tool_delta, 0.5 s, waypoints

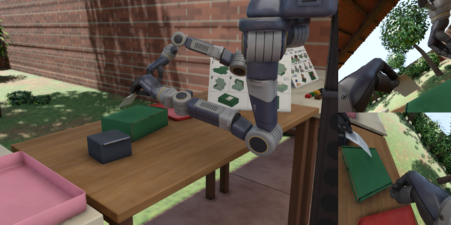R -70 303 1488, 0 100 0, -100 0 -2, 0, tips 15 43 124, 22 52 126, 4 51 125, -12 51 122, -28 53 109. L -131 274 1267, -69 42 59, 33 91 -27, 0, tips 15 -40 124, 20 -51 125, 5 -51 125, -13 -47 122, -27 -49 109. Base. Camera 1255, -1 28 96, 100 3 0

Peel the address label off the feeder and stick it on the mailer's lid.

R500500500t501504499i500497499m500499499r500500500l500500500 L556483539499494497500t501485494i499510496m500505497r500500500l500500500 B500500500
